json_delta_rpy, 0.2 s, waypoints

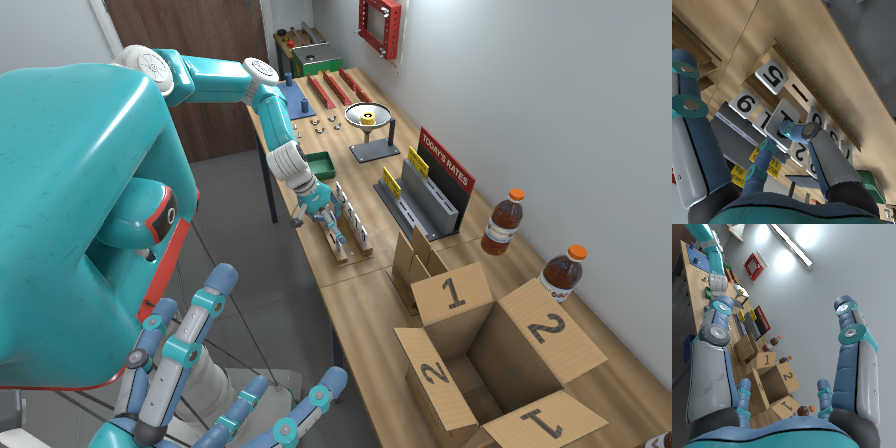R 349 -258 521, 37 93 -7, 93 -37 2, 126, tips 0 -73 123, 72 0 123, 0 72 123, -72 0 123. L 383 278 102, 41 9 -91, -83 -37 -41, 0, tips 0 2 122, 96 0 108, 0 -12 126, -96 0 108. Base. Camera 424 -379 779, -3 69 -73, 100 3 -1

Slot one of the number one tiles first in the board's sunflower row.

{"right": {"position": {"x": -0.1, "y": 0.0, "z": 0.0}}, "left": {"position": {"x": 21.0, "y": 11.6, "z": 35.8}, "thumb": {"thumb_x": 0.0, "thumb_y": -2.7, "thumb_z": -1.5}, "index": {"index_x": 2.5, "index_y": 0.0, "index_z": -2.6}, "middle": {"middle_x": 0.0, "middle_y": 6.2, "middle_z": -2.6}, "ring": {"ring_x": -2.5, "ring_y": 0.0, "ring_z": -2.6}}}
